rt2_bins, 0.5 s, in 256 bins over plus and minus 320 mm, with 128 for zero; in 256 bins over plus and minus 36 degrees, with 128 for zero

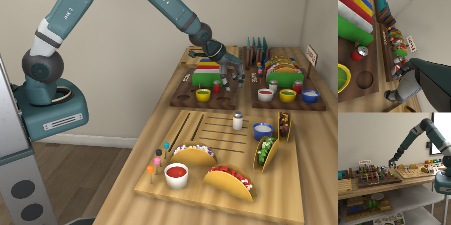R 639 -219 91, 3 -25 -97, 100 -6 4, 24, tips 15 20 124, 15 74 126, 6 43 74. Base. Camera -63 -893 495, 47 75 -46, 83 -55 -6

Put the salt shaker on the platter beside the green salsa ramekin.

0 119 85 130 142 136 80 191 128 128 128 128 128 128 128 128 128 128 128 128
